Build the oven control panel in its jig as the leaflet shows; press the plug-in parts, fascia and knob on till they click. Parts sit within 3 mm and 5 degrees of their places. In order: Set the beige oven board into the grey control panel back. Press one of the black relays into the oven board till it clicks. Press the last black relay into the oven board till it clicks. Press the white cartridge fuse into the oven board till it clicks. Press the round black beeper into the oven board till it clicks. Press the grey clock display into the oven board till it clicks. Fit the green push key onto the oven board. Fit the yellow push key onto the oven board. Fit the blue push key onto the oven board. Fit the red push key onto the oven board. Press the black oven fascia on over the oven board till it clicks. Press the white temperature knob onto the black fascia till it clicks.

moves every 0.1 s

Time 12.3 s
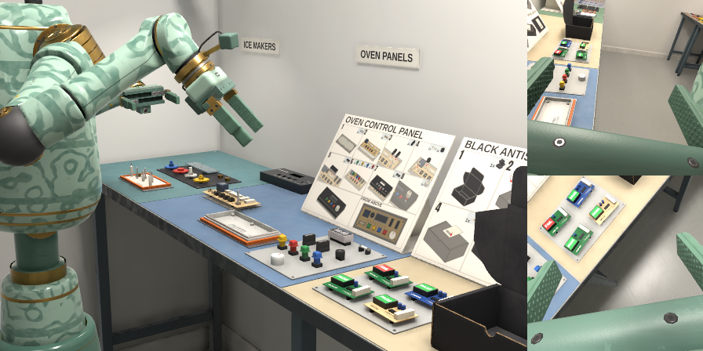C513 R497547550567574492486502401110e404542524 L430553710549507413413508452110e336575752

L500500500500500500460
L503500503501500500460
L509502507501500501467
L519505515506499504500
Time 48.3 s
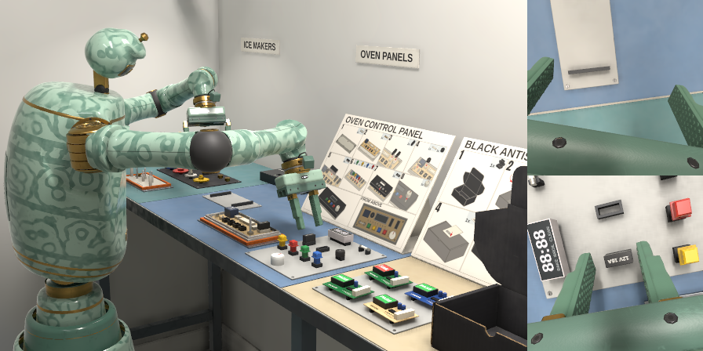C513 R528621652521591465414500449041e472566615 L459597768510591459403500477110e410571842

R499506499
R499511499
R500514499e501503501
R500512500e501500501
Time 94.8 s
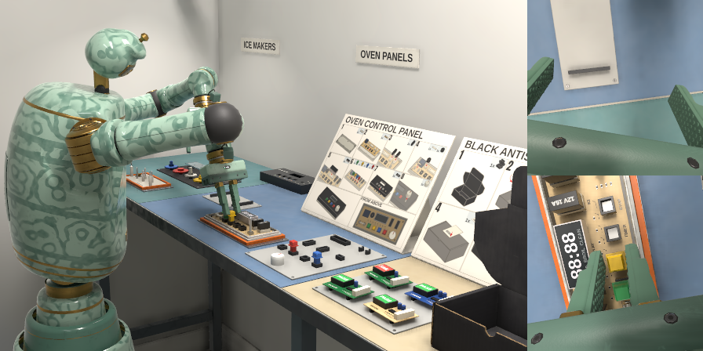C513 R481622685521592466415500448021e477555634 L459597768510591459403500477110e410572842

R500490499
R504485493
R512482483
R521484471
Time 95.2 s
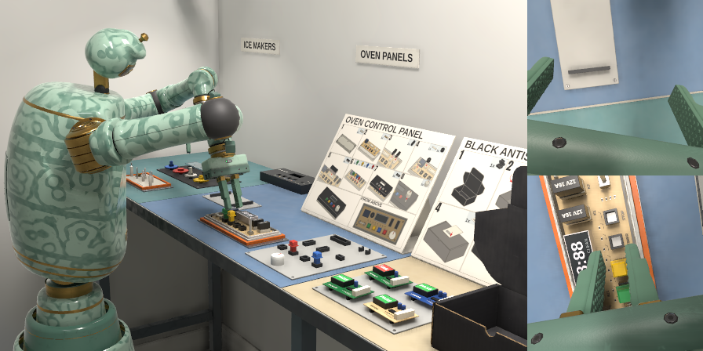C513 R483617682521592466415500448021e475551630 L459597768510591459403500477110e410572842

R528491462
R530496458500500499507
R531499457
R531499457
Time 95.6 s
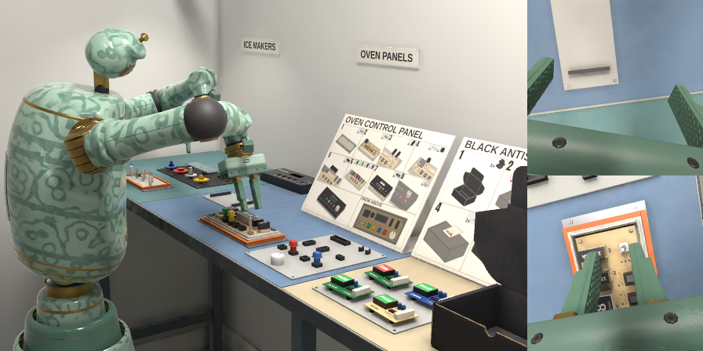C513 R495614665521592466415500448028e469550615 L459597768510591459403500477110e410572842

R531499457
R531499457
R531499457
R532499457499500499500
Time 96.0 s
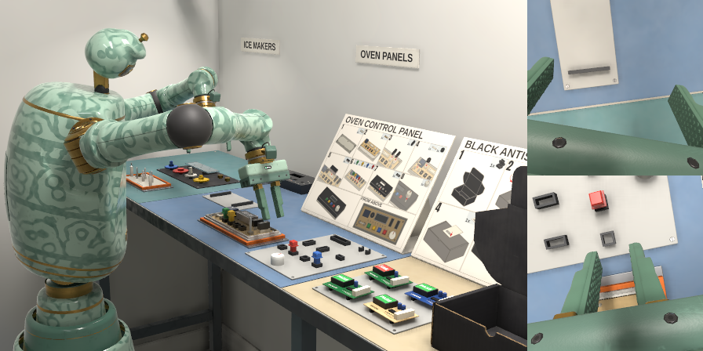C513 R508614647521592466415500448028e462552604 L459597768510591459403500477110e410572843

R532499457
R531499457
R531500457
R530502459
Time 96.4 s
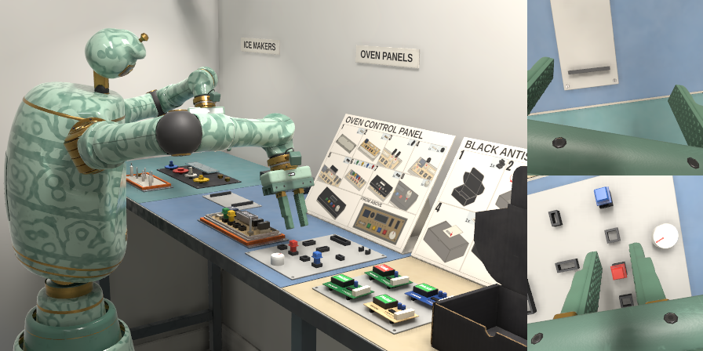C513 R521614628521592465414500448028e458554598 L459597768510591459403500477110e410572842

R529505462
R522508471
R513511484
R505510495
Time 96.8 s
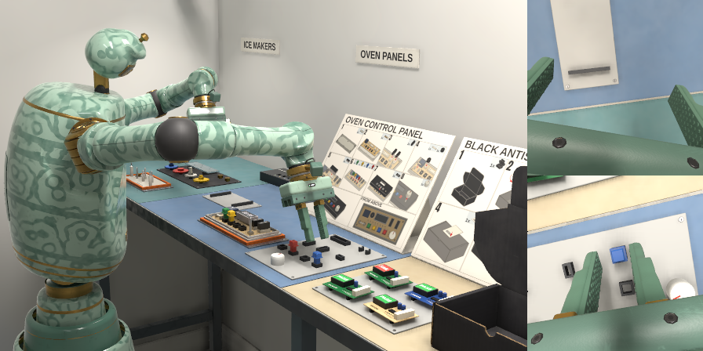C513 R529617616520592465414499448028e458557597 L459597768510591459403500477110e410572842

R501505499
hold
R499500500500500499500
hold
